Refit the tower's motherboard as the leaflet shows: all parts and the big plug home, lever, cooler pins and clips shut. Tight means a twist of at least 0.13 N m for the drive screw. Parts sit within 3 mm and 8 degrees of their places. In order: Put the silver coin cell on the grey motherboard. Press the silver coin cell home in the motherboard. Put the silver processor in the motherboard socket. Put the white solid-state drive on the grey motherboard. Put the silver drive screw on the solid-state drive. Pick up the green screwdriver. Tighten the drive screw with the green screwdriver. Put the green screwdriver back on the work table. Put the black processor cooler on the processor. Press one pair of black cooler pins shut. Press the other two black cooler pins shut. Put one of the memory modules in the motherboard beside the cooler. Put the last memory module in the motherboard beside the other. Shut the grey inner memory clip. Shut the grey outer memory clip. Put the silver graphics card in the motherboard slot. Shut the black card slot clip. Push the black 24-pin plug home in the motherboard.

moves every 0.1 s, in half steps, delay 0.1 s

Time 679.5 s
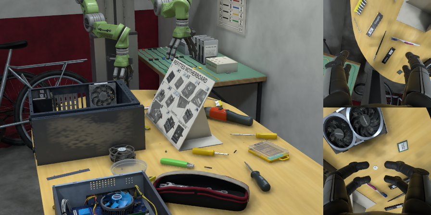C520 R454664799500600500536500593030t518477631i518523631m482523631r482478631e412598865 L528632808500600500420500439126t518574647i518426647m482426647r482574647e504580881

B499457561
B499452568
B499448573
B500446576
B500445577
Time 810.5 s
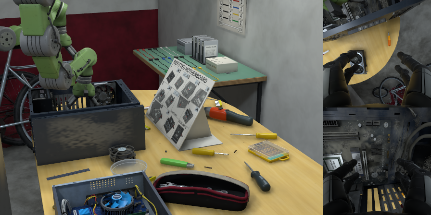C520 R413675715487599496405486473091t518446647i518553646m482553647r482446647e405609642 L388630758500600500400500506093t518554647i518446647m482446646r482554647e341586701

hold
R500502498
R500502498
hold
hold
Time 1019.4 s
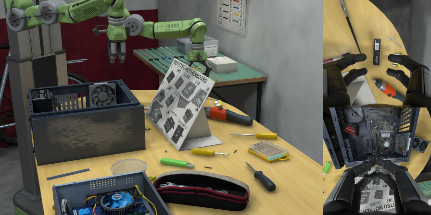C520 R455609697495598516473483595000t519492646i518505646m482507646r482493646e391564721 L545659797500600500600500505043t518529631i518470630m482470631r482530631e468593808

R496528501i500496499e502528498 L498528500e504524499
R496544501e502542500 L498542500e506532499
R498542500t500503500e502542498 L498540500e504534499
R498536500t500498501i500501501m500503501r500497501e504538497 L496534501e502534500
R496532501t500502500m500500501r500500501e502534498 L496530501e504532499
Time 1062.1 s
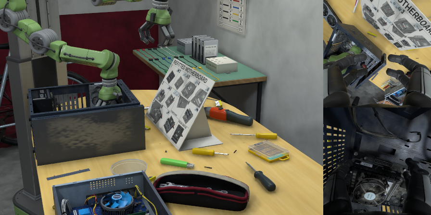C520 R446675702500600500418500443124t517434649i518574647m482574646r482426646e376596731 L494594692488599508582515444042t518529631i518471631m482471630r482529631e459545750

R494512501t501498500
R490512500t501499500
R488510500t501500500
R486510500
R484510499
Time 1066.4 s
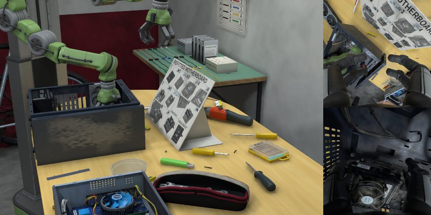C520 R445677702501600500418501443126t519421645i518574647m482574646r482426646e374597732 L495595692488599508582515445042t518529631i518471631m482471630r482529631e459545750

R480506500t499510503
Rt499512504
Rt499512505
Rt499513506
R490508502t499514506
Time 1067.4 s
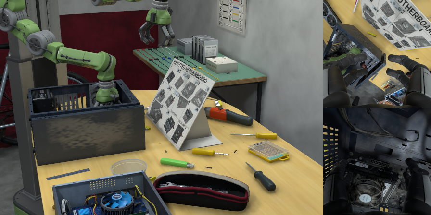C520 R444676701502600500418501443126t519424646i518574647m482574646r482426646e373597732 L495595692488599508582515445042t518529631i518471631m482471630r482529631e459545750

R503486504
R500480502
R496476503t499508502
R490472502500496500500t499505501
R488472502500492500500t499501500
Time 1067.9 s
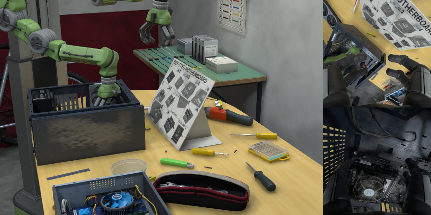C520 R445672702500600499418500443123t518435650i518574647m482574646r482426646e374596732 L495595692488599508582515444042t518529631i518471631m482471630r482529631e459545750

R492482503t500492497
R498492502500498502500t501490497
Rt501491497
hold
hold
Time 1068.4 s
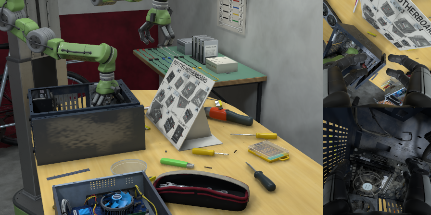C520 R444668702499600500420499440126t518428647i518574647m482574646r482426646e373594732 L494595692488599508582515444042t518529631i518471631m482471630r482529631e459545750

hold
hold
hold
hold
R500500500
hold
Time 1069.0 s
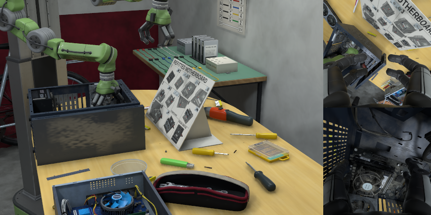C520 R444668702499600500420499440126t518427647i518574647m482574646r482426646e373594732 L494595692488599508582515445042t518529631i518471631m482471630r482529631e459545750

R498500500
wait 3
Lt501505505i500495506m500495506r500505506
Lt501515512i500481514m500481514r500519514
Lt500531516i500465516m500465516r500535516
Lt500535511i500462510m500462510r500538510
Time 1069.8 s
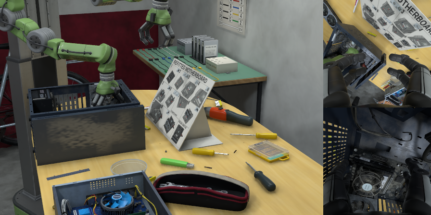C520 R444668702499600500420499440126t518427647i518574647m482574646r482426646e373594732 L494595692488599508582515445055t519535637i518464637m482464637r482536637e459545750

Lt500528504m500475503
Lt500515499i500489499m500489499
Li500497499r500503499
hold
R496496501 L495502507500498498500t500497500i500502500m500502500r500498500
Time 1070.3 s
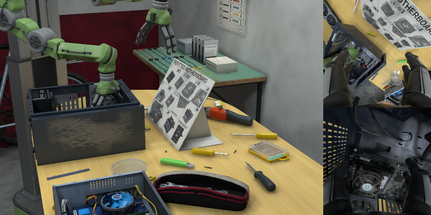C520 R444668702499600500420499440126t518427647i518574647m482574646r482426646e373594732 L494595692488599508582515444126t519574647i518426647m482427647r482574647e459545750

R487486498 L480520526500492498500t500494500i500505500m500505500r500495500
R477476496 L462540547499486496500t500495500i500505500m500505500
R470468493500502498500 L450550560499484494500t500497500i500504500m500504500r500496500
R466452490502504498500 L441558571499480494500i500503501m500503501r500497501
R462436482502506500500 L438566578501478496500t500502500i500500499m500500499r500501500
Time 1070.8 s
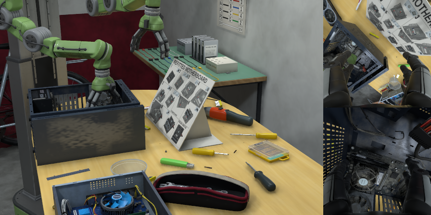C520 R439662700500600500419500441126t518426647i518574647m482574646r482426646e369594733 L487603701491599505588510453119t519568647i518432647m482433647r482568647e452557759

R463422472502510502500 L436570578503478495500t500501500i500502500m500502500r500498500
R467416461500514502500 L436570578503476495500t500495502i500509502m500509502r500491502
R475416450500518502500e507474484 L437566582502476498500t500498500i500499500m500499500r500499499
R482418442498522502500e518476477 L438560586501478496500i500498499r500502499
R485420436499524504500 L439554590501478496500
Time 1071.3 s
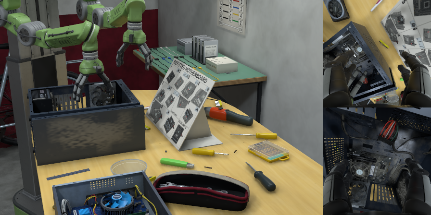C520 R431643692501600501413502450126t518426647i518574647m482574646r482426646e365587733 L471620721495600503596506472112t519565648i518437648m482438648r482563648e436580782

R490430441499522504500 L437548594501480496500t500501499i500498499
R494460468498512502500 L438544596499482496500
L436540598499482494500
R498498500 L434538599499484494500
L434538597499488496500
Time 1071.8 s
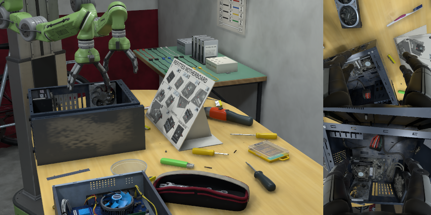C520 R428630680500600500407500463126t518426647i518574647m482574646r482426646e369581727 L453633748502600500600498492118t519567647i518433646m482433647r482567647e419596809

L433544593500490498500
L432552587500492500500
Re504516497 L433564579e460484610
L435572568
L443574555501502504500
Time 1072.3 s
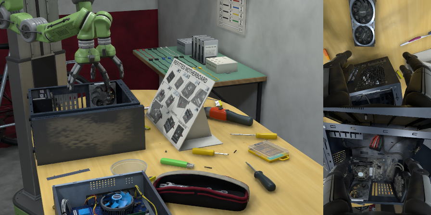C520 R429630680500600500407499463126t518426647i518574647m482574646r482426646e369583727 L436647772503600499600497498118t519567647i518433646m482433647r482567647e406601839

L451572545501504504500
L463564531501504504500
L473554521
Re500498500 L482544513e503514520
L487534508500502502500
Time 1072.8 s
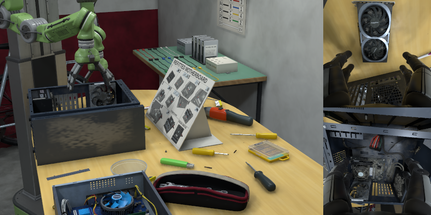C520 R428630680499600500407499463126t518426647i518574647m482574646r482426646e369583727 L425665781501600500600499496118t519567647i518433646m482433647r482567647e406600855

L491528506
L495524505
L498514502
hold
hold
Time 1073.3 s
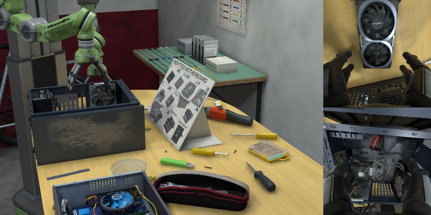C520 R428630680499600500407499463126t518426647i518574647m482574646r482426646e369583727 L424671782500600500600500495118t519567647i518433646m482433647r482567647e407602856

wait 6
L498500498
L498502498
hold
hold
L500524500498498500500
L500550500498496500500
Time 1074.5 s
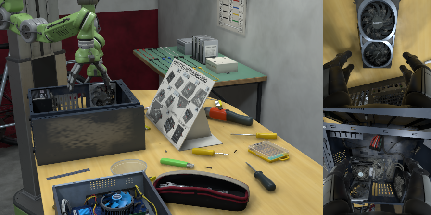C520 R428630680499600500407499463126t518426647i518574647m482574646r482426646e369583727 L424671781500600500600500495118t519567647i518433646m482433647r482567647e407602856

L500548498
L500534500
L500526500
L498520502
hold
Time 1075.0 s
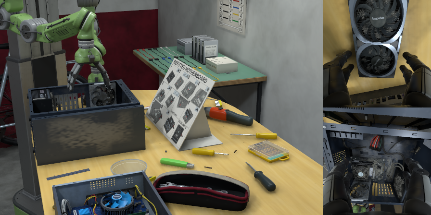C520 R428630680499600500407499463126t518426647i518574647m482574646r482426646e369583727 L424682781500600500600500497118t519567647i518433646m482433647r482567647e406605855

L498502500
hold
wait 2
Lt500493500i500506500m500505500r500495500
Lt500487500i500512500m500511500r500489500
Lt500488500i500512500m500511500r500489500
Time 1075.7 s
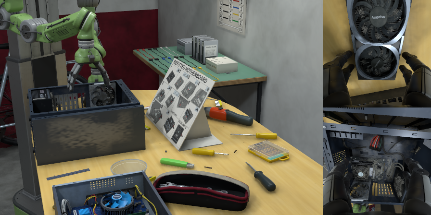C520 R428630680499600500407499463126t518426647i518574647m482574646r482426646e369583727 L424684781500600500600500497115t518566647i518434647m482434647r482566647e407605855

Lt500492500i500512500m500511500r500489500
Lt500496500i500512500m500511500r500489500
Lt500507500i500501500m500511500r500488500
Lt500501501i500509501m500508501r500492501
Lt500488501i500526499m500525499r500475499
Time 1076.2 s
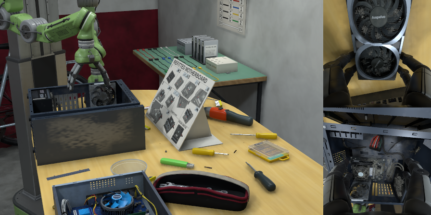C520 R428630680499600500407499463126t518426647i518574647m482574646r482426646e369583727 L424684781500600500600500497093t518555647i518446646m482447647r482554647e407605855

Lt500473500i500542494m500541495r500459495
Lt500473499i500545492m500544493r500454493
L500498500500500500500
Li500543492r500454492
Lm500542492
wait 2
R538474522505518495500t500506500i500495500m500494500r500506500 L505448495495504495500
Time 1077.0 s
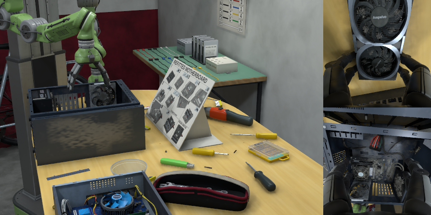C520 R428630680499600500407499463126t518426647i518574647m482574646r482426646e369583727 L424683781500600500600500497089t518554648i518450647m482450647r482554647e407605855

R578450541508534490500t500512500i500489500m500489500r500512500 L512398490492508489500
R595440546510540490500t500512500i500489500m500488500r500512500 L519380482487512486500
R595440546512540490500t500509500i500489500m500489500r500511500 L524384477487514482500
R593438547512540490500t500506500i500489500m500489500r500511500 L531386470484518476500
R591440547515540491500t500504500i500489500m500489500r500511500e557470490 L534386464483520473500
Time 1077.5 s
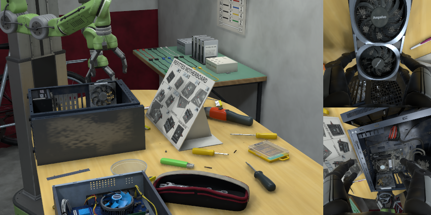C520 R450616691508599507401508494103t518441647i518560647m482559647r482441647e381579724 L430657776512599488598487488089t518554648i518450647m482450647r482554646e407600859

R591440547515540491500t500505500i500489500m500489500r500511500e559468492 L539392457482520469500
R591438547515540491500t500506500i500489500m500489500r500511500 L544402450484522466500
R589442547517540491500t500508500i500489500m500489500r500510500 L552418440483524462500
R591440547517540491500t500508500i500496500m500495500r500505500 L559430433483524458500
R592440549519540493500t500509500i500496500m500496500r500504500 L567444427484524452500
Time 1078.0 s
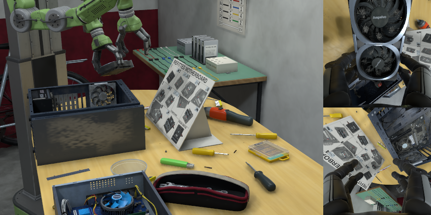C520 R476600704518597516406512533077t518450647i518543647m482543647r482457647e398571721 L443631762536587466585454473089t519554648i518450647m482450647r482554646e410597857

R592438549519538495500t500509500i500497500 L572456422485524448500
R591438547519538495500t500503500i500488499m500488499r500511499 L576466422486524444500
R583442542517536495500i500498500m500499500r500501500 L578472421488522441500
R550462528511524496500t500501500 L580478421487520439500
L582482421487518437500
